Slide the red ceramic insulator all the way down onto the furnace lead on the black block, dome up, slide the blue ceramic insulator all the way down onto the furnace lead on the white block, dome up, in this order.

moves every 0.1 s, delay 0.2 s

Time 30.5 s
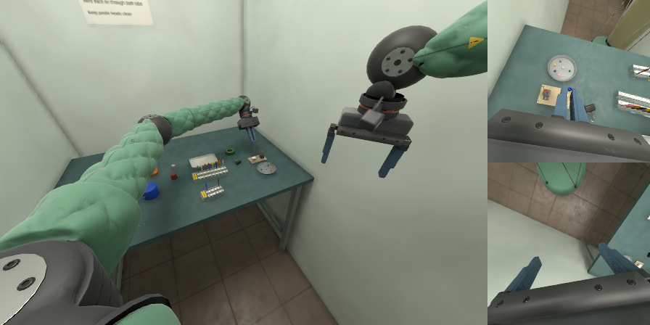C536 R563560327500600500411500545110e646462241 L513614453528576442410500457007e419564385

L501505498
L502511498
L501512498
L501509498
L500507498
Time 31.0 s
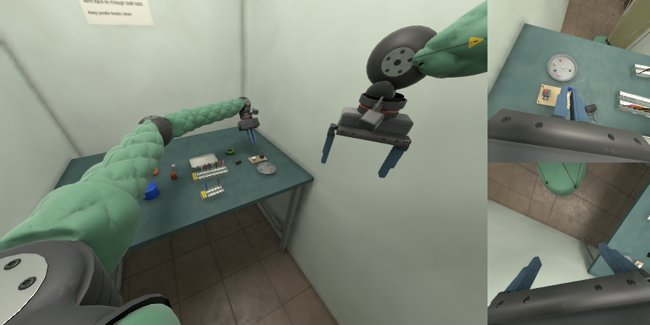C536 R563560327500600500411500545110e646462241 L514616453528576442410500457007e419565386

L500505498
L500503498
L501503498
hold
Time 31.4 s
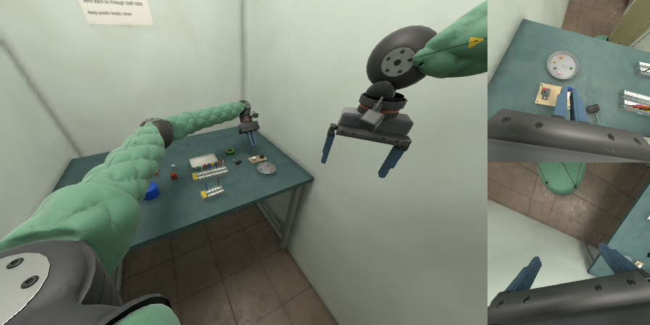C536 R563560327500600500411500545110e646462241 L514620453528576442410500457007e419567385

hold
hold
L500505499501500501500e512502501
L500513499503500502500e512503502
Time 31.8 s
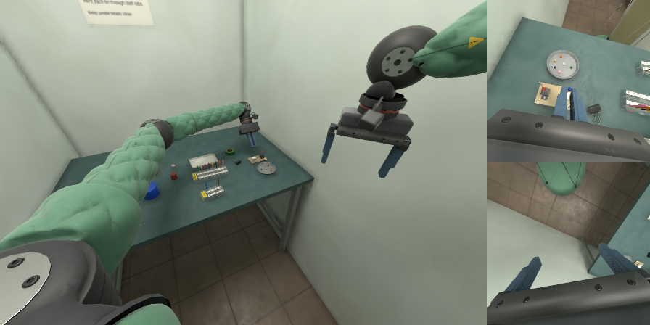C536 R563560327500600500411500545110e646462241 L514621453528576442410500457007e419568385

L500520499506500503500
L500524499508500504500
L500523499509500504500
L500521498508500504500
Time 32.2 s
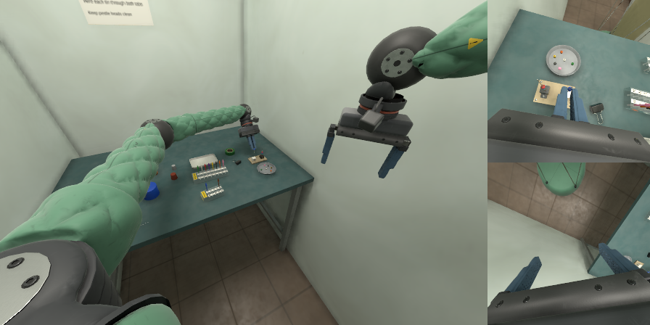C536 R563561327500600500411500545110e646462241 L514627453526579445410500457007e419568385

L500516498506500502500
L500510499503500501500
L500504499
L501500499501500500505
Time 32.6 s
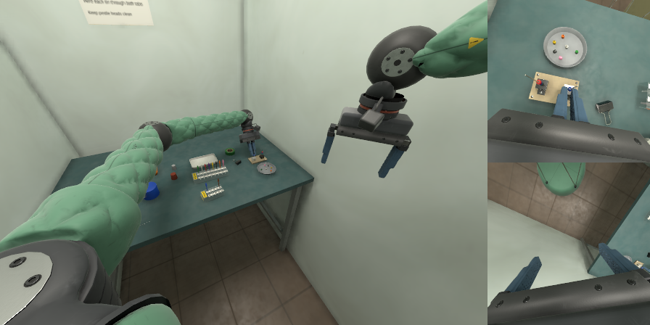C536 R563560327500600500411500545110e646462241 L514636453522586454410500457007e417570385

hold
L500498498500500500500
hold
hold
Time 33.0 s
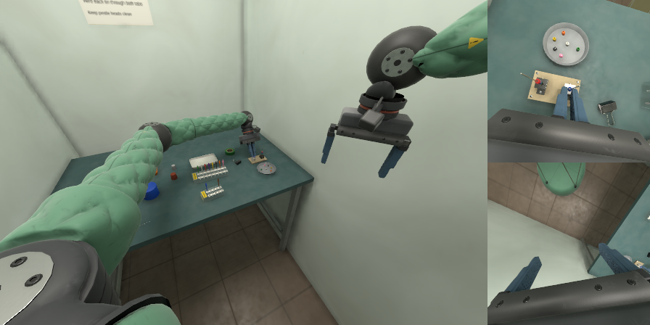C536 R563560327500600500411500545110e646462241 L514638453522587455410500457007e417571384

hold
hold
hold
hold
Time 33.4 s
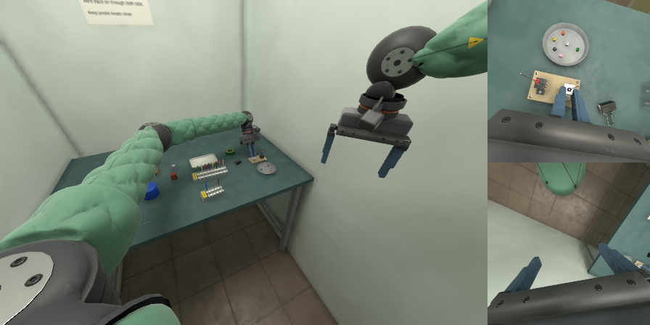C536 R563560327500600500411500545110e646462241 L514638453522586455410500457012e417571384

hold
L500490501500500500504
L498481504500500500511e512493503
L497471507
L495464508500500500519
L495457510
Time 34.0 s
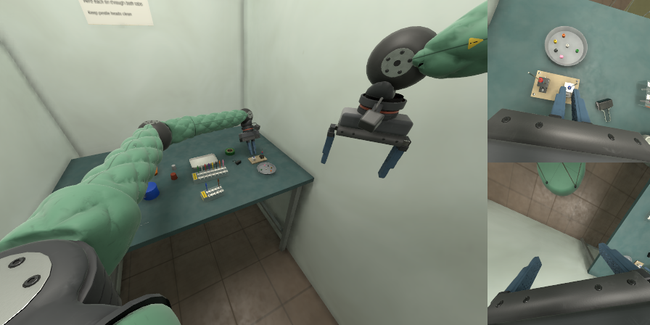C536 R563561327500600500411500545110e646463241 L513634455522586455410500457012e417569385

L494455510500500501528
L495458510e517484504
L496463509e516484503
L497472506
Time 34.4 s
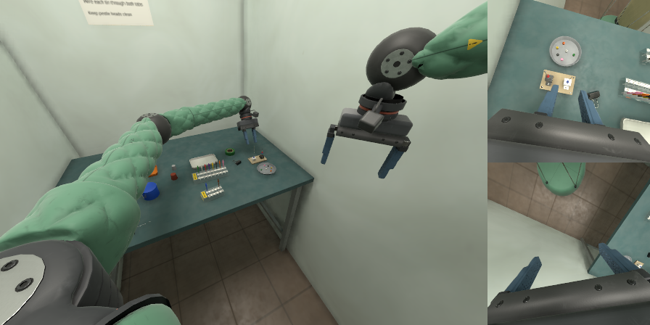C536 R563561327500600500411500545110e646462241 L511617459521586455410500457040e418563385

L498481503
L499488500
L500496499
hold
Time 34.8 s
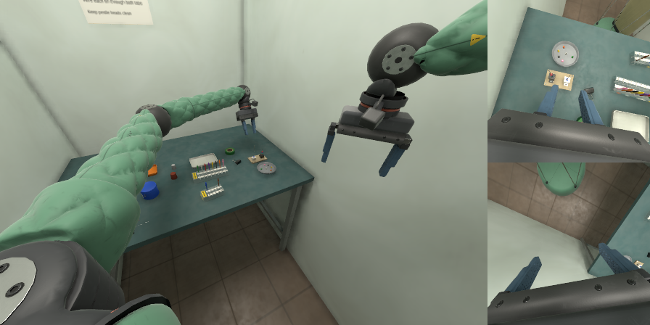C536 R563560327500600500411500545110e646462240 L509606462521586454410500457040e420556386

hold
hold
hold
hold
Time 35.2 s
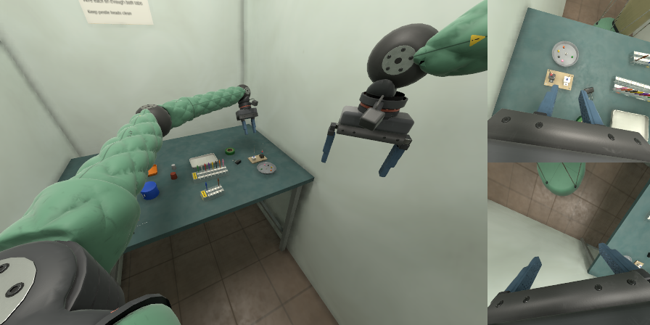C536 R563560327500600500411500545110e646462240 L509606462521586454410499457040e420556386

hold
hold
hold
hold
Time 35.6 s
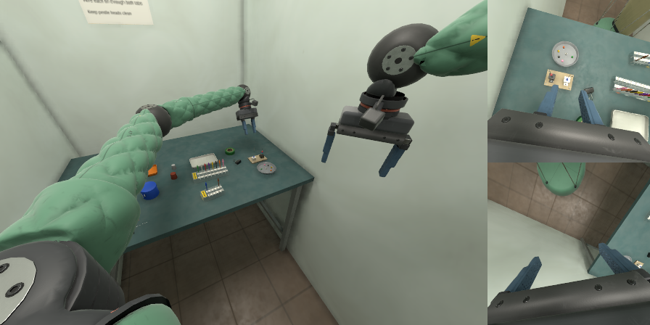C536 R563560327500600500411500545110e646462240 L509606462521586454410499457040e420556386

hold
hold
hold
hold
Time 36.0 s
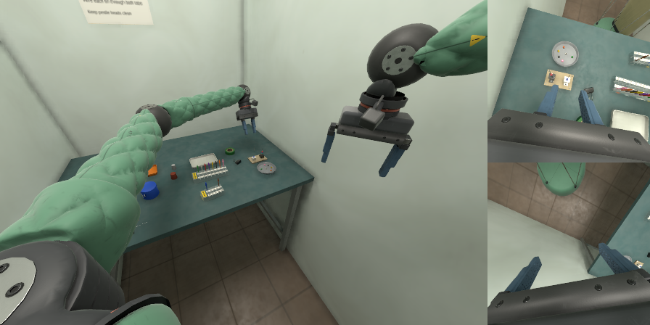C536 R563560327500600500411500545110e646462240 L509606462521586454410499457040e420556386

done
